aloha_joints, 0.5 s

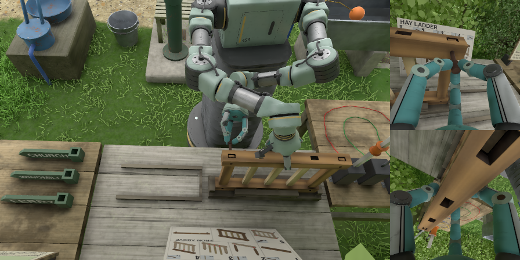R joints 101 15 -90 63 136 -97 -93, 623 -28 1065, 7 31 -95, -99 17 -2, 44, tips 0 -37 147, 23 14 145, -22 14 145. L joints 100 -12 -117 106 47 -109 -72, 540 -194 1055, 93 -34 -16, -16 -73 66, 11, tips 0 14 146, 12 -6 146, -11 -6 146. Torso joints 365. Base. Camera 948 -395 1849, -50 9 -86, 13 99 3
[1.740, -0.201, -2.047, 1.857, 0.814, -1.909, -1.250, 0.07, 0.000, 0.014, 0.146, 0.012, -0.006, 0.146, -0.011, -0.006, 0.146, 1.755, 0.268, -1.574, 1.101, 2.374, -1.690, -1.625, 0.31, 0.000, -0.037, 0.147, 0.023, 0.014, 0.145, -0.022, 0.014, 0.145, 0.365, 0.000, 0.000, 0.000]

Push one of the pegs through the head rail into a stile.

[1.747, -0.200, -2.061, 1.807, 0.778, -1.829, -1.284, 0.00, 0.000, 0.002, 0.139, -0.003, 0.004, 0.137, 0.003, 0.004, 0.138, 1.756, 0.269, -1.574, 1.102, 2.374, -1.691, -1.624, 0.20, 0.000, -0.019, 0.141, 0.021, 0.002, 0.142, -0.021, 0.002, 0.142, 0.366, 0.000, 0.000, 0.000]
